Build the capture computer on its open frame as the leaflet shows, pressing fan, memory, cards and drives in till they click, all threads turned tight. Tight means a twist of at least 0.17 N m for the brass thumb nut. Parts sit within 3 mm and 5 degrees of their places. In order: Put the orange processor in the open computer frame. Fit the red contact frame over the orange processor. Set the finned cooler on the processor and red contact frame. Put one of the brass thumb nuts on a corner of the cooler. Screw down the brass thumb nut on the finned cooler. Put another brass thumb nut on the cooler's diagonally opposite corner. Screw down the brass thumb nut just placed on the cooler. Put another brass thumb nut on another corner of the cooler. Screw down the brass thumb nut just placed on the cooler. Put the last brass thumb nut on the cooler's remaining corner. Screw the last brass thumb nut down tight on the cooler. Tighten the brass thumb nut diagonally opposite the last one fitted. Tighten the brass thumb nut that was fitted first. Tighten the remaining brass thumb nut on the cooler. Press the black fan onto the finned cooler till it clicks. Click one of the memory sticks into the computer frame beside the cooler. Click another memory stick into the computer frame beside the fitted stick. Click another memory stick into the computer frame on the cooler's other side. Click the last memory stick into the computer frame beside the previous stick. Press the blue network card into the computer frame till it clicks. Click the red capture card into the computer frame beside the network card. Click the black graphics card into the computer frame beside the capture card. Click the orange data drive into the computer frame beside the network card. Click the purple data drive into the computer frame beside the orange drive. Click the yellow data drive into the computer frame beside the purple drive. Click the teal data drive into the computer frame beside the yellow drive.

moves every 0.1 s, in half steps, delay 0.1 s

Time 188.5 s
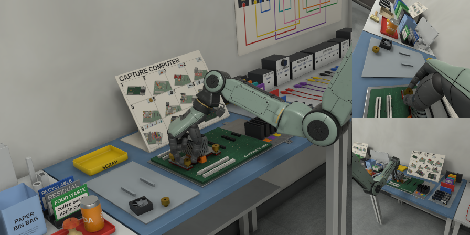C521 R488657574501600502400501494011t521534649i521574650m508554584r486550575e583619528

Rt496497500i503503500
Rt490500500i510500500
Rt484505500i514495500
Rt485509500i514492500
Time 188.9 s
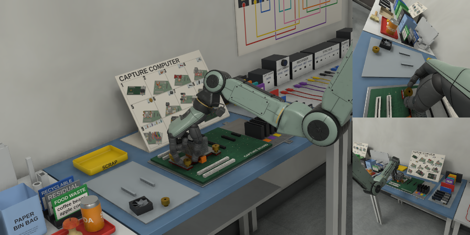C521 R488657574501600502400501494014t514532649i528577650m508554584r486550575e583619528

Rt493509499i507491499
Rt500511499i499490498
Rt506511499i494489497
Rt508511499i493490497
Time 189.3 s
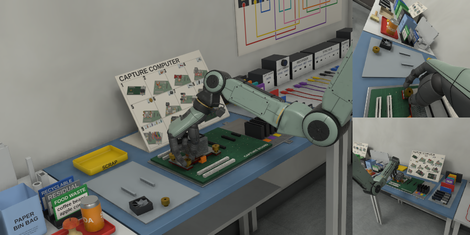C521 R488657574501600502400501494000t506541649i537566650m508554584r486550575e583619528

Rt509507499i495492498
Rt509506499i494493497
Rt510506498
Rt511507498i493493496
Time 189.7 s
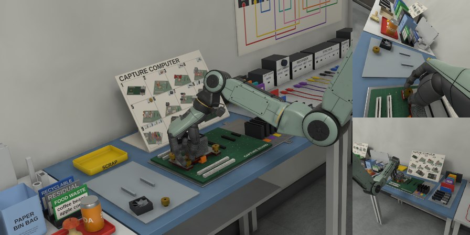C521 R488657574501600502400501494002t508540649i533568650m508554584r486550575e583619528

Rt512508497i493492496
Rt512510497i493491496
Rt511511496i495490496
Rt509512496i497489496
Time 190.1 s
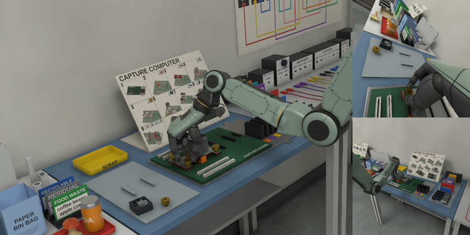C521 R488657574501600502400501494009t517536649i525572650m508554584r486550575e583619528

hold
Rt501498500i498502500
Rt499495500i498505500
Rt497496500i500504500
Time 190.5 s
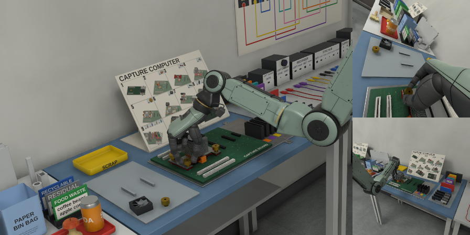C521 R488657574501600502400501494011t522534649i521574650m508554584r486550575e583619528

Rt492499500i507501500
Rt485504500i513497500
Rt484508500i515493500
Rt489509500i510492500
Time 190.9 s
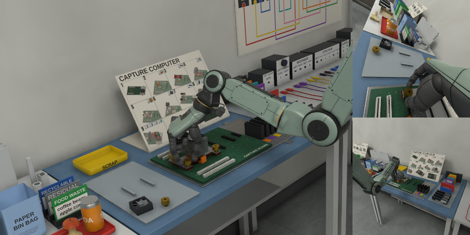C521 R488657574501600502400501494012t510534649i531575650m508554584r486550575e583619528

Rt497510499i502491499
R500500503t504510498i496489497
Rt509511498i493488496
Rt510506500i495492498
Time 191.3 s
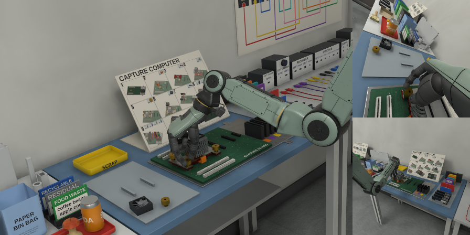C521 R488657574501600502400501494000t506543648i536566650m508554584r486550575e583619528

Rt509505500i495493498
Rt510505499i494493497
Rt511506498i494493496
Rt512506498i493493496
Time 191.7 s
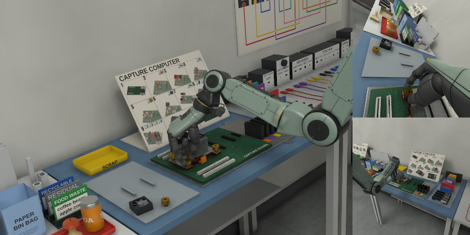C521 R488657574501600502400501494001t508541649i533568651m508554584r486550575e583619528

Rt512508497i493492496
Rt512509497i493491496
Rt511511497i495490496
Rt509512497
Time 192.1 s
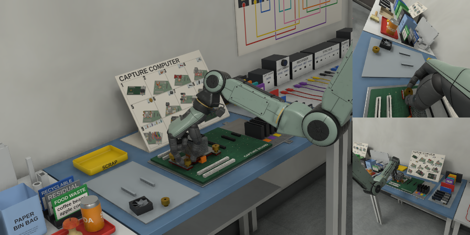C521 R488657574501600502400501494008t516536649i523573650m508554584r486550575e583619528

Rt504499500i499501500
Rt502496500i499503500
Rt501496500i500504500
Rt495497500i504502500
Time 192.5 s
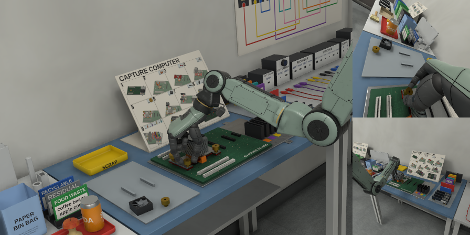C521 R488657574501600502400501494013t521533649i521576650m508554584r486550575e583619528

Rt488501500i511499500
Rt484506500i515494500
Rt486509499i513492499
Rt494510499i505491499
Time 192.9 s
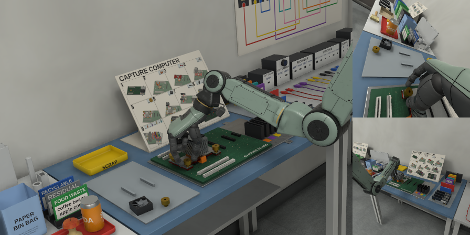C521 R488657574501600502400501494010t508535650i535574651m508554584r486550575e583619528

Rt501510499i498490498
Rt507511499i494489498
Rt509507500i494492498
Rt509507499
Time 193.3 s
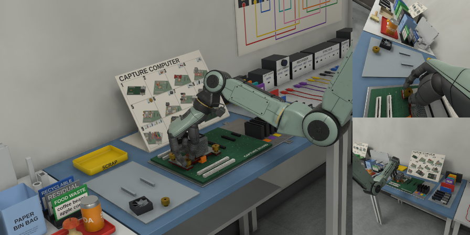C521 R488657574501600502400501494000t507542649i536566650m508554584r486550575e583619528

Rt509507499i494492497
Rt510507498i494493496
Rt511507498i493493496
Rt512508497i493492496
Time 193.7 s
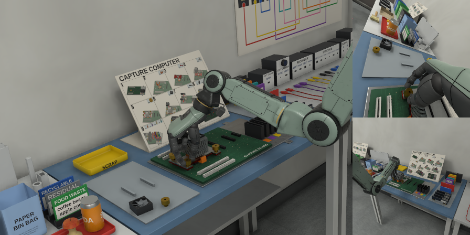C521 R488657574501600502400501494004t509539649i532569651m508554584r486550575e583619528

Rt512510497i494491496
Rt511511496i495490496
hold
Rt503500500i497500500
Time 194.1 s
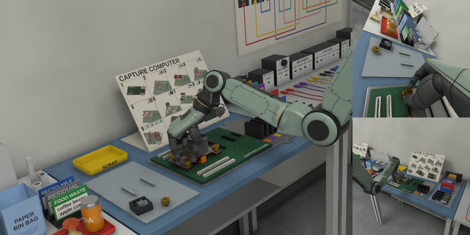C521 R488657574501600502400501494009t520536649i523573650m508554584r486550575e583619528

Rt500497500i498502500
Rt500496500i498504500
Rt498497499i502503499
Rt491499500i508500500
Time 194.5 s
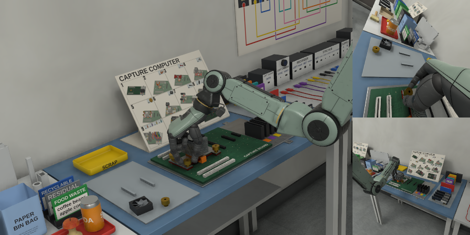C521 R488657574501600502400501494014t521532649i521576650m508554584r486550575e583619528

Rt485504500i514496500
Rt484508500i515492500
Rt491509499i509492499
Rt498510499i500491499
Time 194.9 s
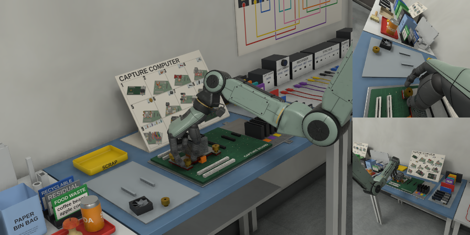C521 R488657574501600502400501494007t507536649i537571650m508554584r486550575e583619528

Rt504511499i494489498
Rt508512499i493489497
Rt509507500i495493498
Rt509506499i495493497
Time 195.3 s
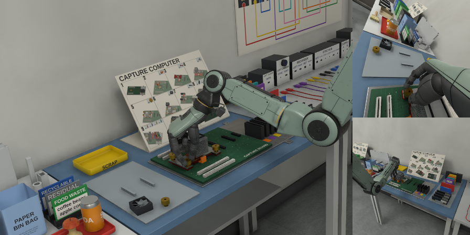C521 R488657574501600502400501494000t506542649i535566650m508554584r486550575e583619528

R499502502t511506499i495493497
Rt511506498i494493496
Rt512507497i494493496
Rt512508497i493492496
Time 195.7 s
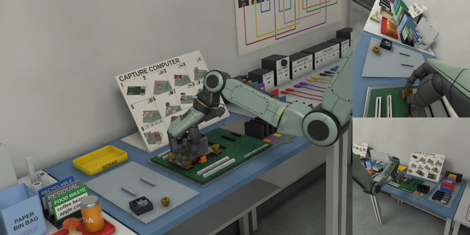C521 R488657574501600502400501494004t510539649i531569650m508554584r486550575e583619528

Rt512509497i493491497
Rt512511497
Ri498490497
Rt507509498i500492497
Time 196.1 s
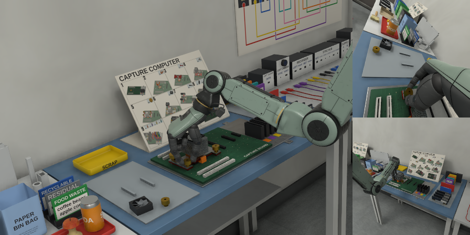C521 R487657574501600502400501494008t516536649i522572651m508554584r486550575e582619528

Rt505501499i499499499
Rt505495500i498505500
hold
Rt502497500i500503500
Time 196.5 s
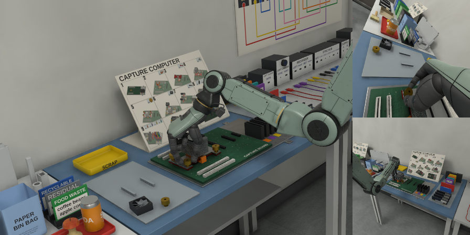C521 R488657574501600502400501494013t520533649i521576650m508554584r486550575e583619528

Rt499499500
Ri501501500
Rt501500500i499500500
Rt500501500i499501500m500500502r500499501
Rt499502500i499502500m500500503r500498505
hold
R500494497500502500500t499499500i500503500m500500502
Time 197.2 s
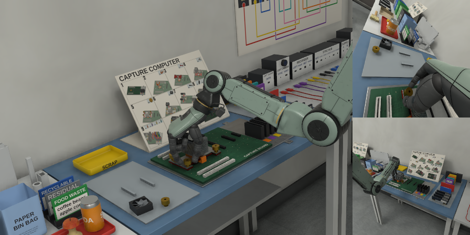C521 R488657574501600502400501494015t520532649i520578650m508554586r486549577e583619528

R498482490500504500500t500497500i500503500m500500502
R492476478500508500500t500497500m500499502
R485486456500518500500
R477496437498526499500
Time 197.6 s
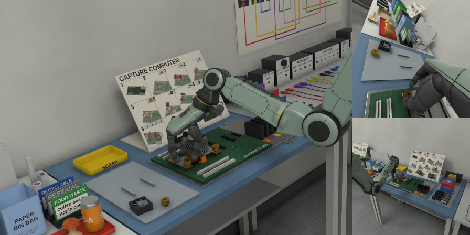C521 R487654572501600502400501498018t520530649i520582650m508553589r486548580e583620526

R471500422500530500500
R469502415499534502500
R469502412499534502500
R468500414500534500500
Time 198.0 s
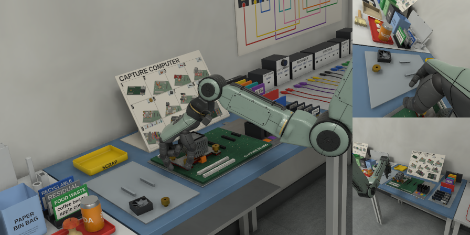C521 R481653556501600501402501521019t520530649i520582650m508553589r486548580e584622517

R468500414500536500500
R470500418499534502500
R475498427499530502500
R479500444499522502500
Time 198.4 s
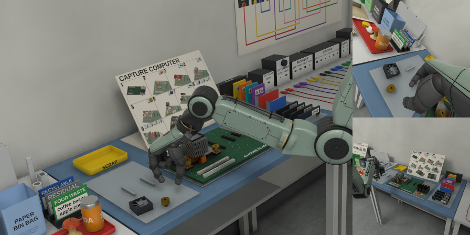C521 R474654537501600500411500546019t520530649i520582650m508553589r486548580e582623508

R485512464500514500500
R494518482500508500500
R498512493
hold
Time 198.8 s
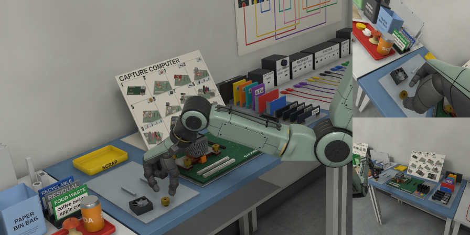C521 R471656528500600500418500557019t520530649i520582650m508553589r486548580e580622505

hold
R502516501
R502532501
R503536500
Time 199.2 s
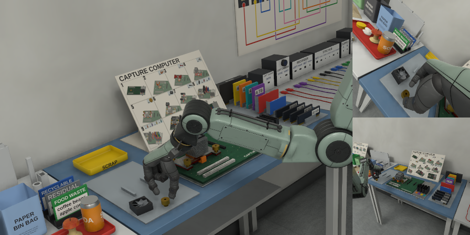C521 R471658528500600500418500557019t520530649i520582650m508553589r486548580e581622505

R502526501
R502516501
hold
hold
